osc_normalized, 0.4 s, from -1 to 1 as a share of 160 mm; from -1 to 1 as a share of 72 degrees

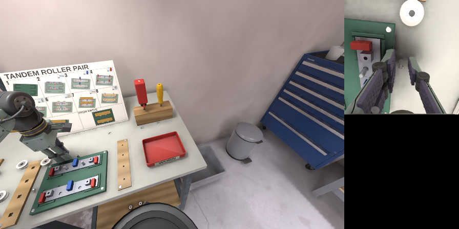R 615 293 35, 0 0 -100, 100 10 0, 21. Base. Head -18 43. Camera 235 -26 486, 70 -23 -68, -31 -95 0

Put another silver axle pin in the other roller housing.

[-0.001, -0.001, -0.003, 0.000, 0.000, 0.000, 1.00, 0.000, 0.000, 0.000, 0.000, 0.000]
